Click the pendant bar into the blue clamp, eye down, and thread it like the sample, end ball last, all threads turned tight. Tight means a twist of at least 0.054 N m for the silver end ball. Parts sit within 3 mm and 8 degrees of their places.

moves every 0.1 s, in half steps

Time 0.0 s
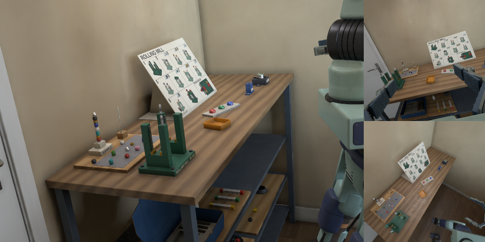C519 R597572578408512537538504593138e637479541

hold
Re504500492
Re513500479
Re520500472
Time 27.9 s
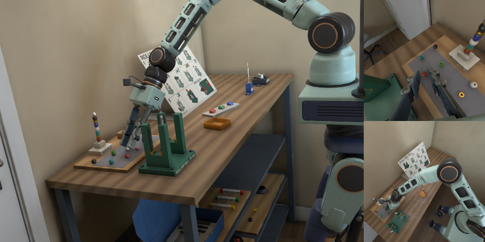C519 R443625554454579459434500575025e538510599

R491524487
R497520495
R499520498
R500512500
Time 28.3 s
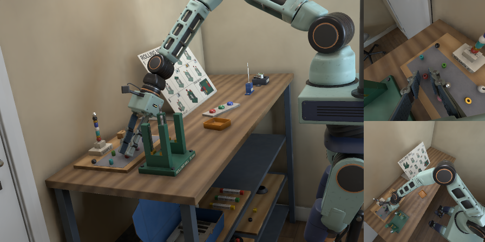C519 R442629552454579459434500575025e536513599

hold
hold
R500500500500500500485
hold
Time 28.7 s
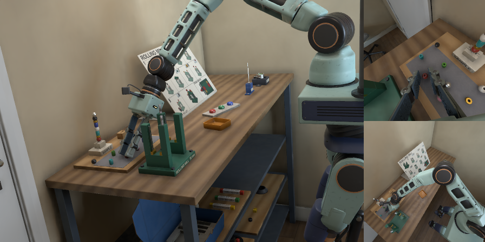C519 R442630552454579459434500575020e536514599

hold
hold
hold
hold
R506476506
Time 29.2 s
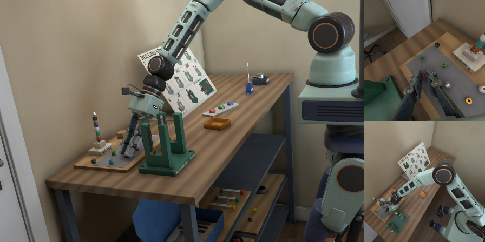C519 R442630552454579459434500575014e536514599

R513452513
R527444525500502500500
R537450540500508500500
R549460559500514500500
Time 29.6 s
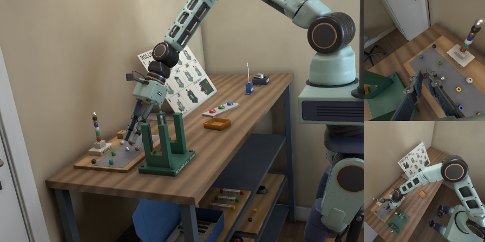C519 R447619558452579461436500577014e544504600

R561470573500516500500
R566474581499518498500
R565476582499520498500
R566476581499520498500
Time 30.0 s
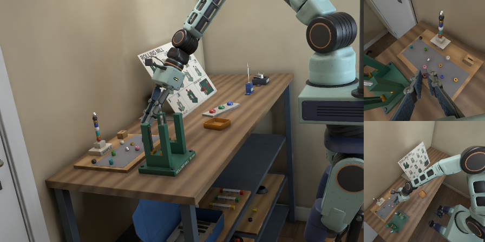C519 R461613574447579468448500585014e560496607

R566476581500518500500
R566474581500518500500
R565476579499520498500
R566476581499520498500e578478505
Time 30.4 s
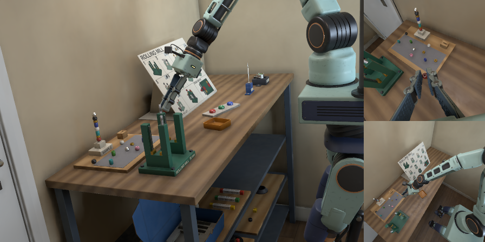C519 R475607592443578476461500592014e578489610

R566476581500518500500
R566478581500518500500
R566480581500520500500
R566482581500520500500
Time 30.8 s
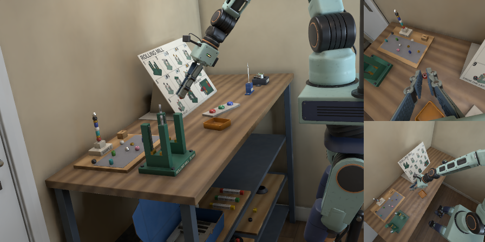C519 R488602608440578483473500596014e594485609

R567482582499520498500
R566484584499520498500
R565486582502520499500
R567486582502520499500e546494486
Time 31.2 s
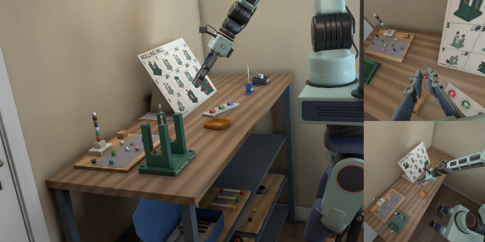C519 R505598628438578494490500600014e606482605

R566488581500520500500e541496489
R568490584500520500500e534496489
R568490584500520500500e529498490
R567492582500520500500e526500492
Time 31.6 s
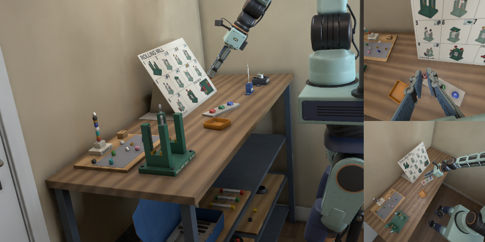C519 R520596646438578503505500600014e614482603

R567494582502520499500e524502496
R567494582502520499500e522504500
R567496582500520500500e519506504
R568498584500518500500e518512509
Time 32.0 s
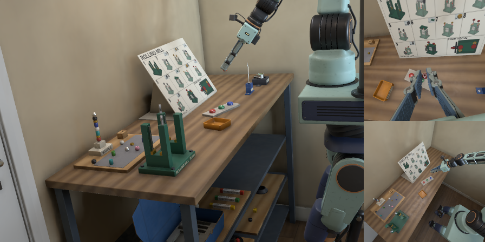C519 R535594665439578513520500598014e619483603

R567500582500514500500e517514515
R568500584502514499500e517516518
R568500584502514499500e517518522
R567500585500516500500e516522523
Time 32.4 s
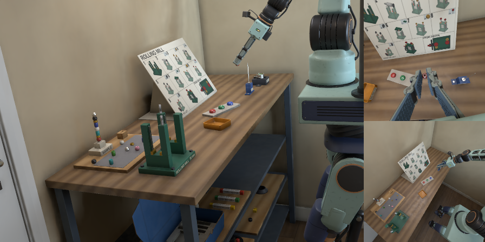C519 R548594681441578518529500596014e623486607

R565500586500516500500e512524525
R561502584502520499500e507522524
R553502580502522499500e503518522
R538504568502526499500
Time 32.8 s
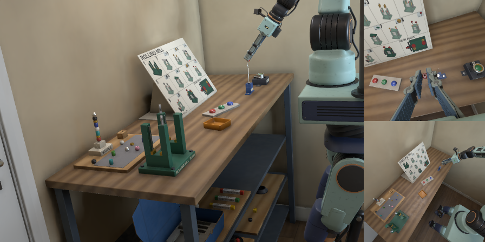C519 R563595701444579526543501590014e625492613

R520508552502526499500
R507506524502518499500
R501500509
hold
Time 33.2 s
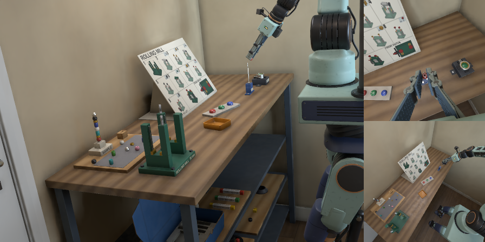C519 R566596709449579534555500584014e623492614

hold
hold
R499500498
R499502498
R498502497
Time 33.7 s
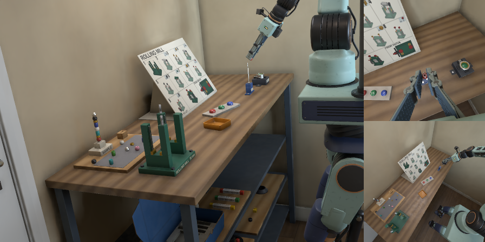C519 R566596708449579534555500584014e623492614

hold
hold
hold
R491500504
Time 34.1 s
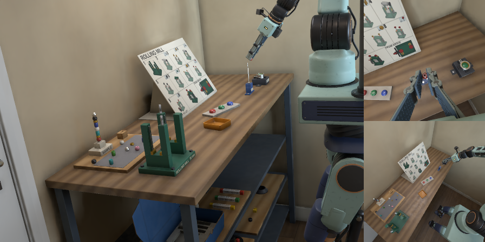C519 R566596708448579534555500584014e623492614

R483502507
R481504508
R486504507
R492506503
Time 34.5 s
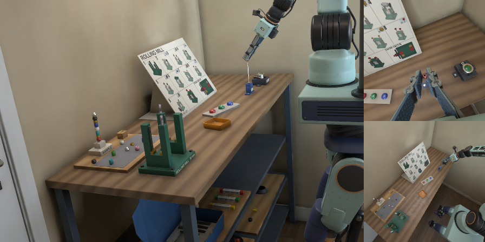C519 R562597710449579534555500584014e621493616

R497508499
R500510500
R501512502
R501526502
